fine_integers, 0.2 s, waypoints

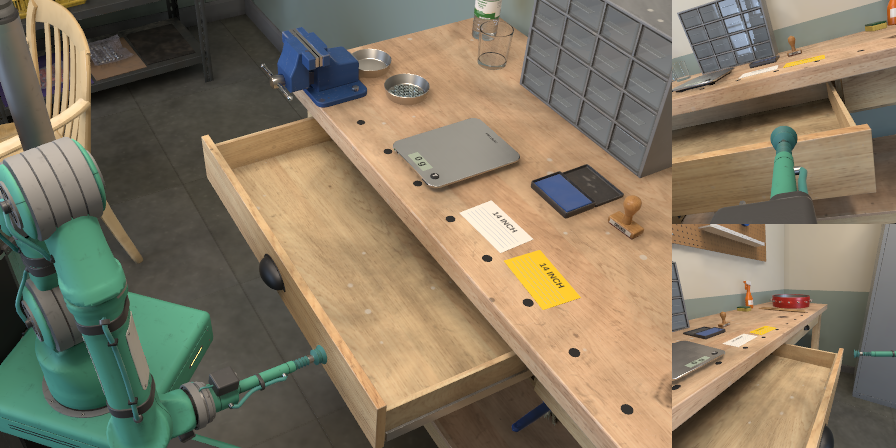R 429 108 860, 61 78 -16, 78 -63 -8, 40. Camera 705 -650 1865, -23 71 -67, 95 31 0
42892,10760,85961,-18462,-8027,-15091,4000

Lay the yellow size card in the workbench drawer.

45749,12273,88513,-19204,-6891,-15103,4000
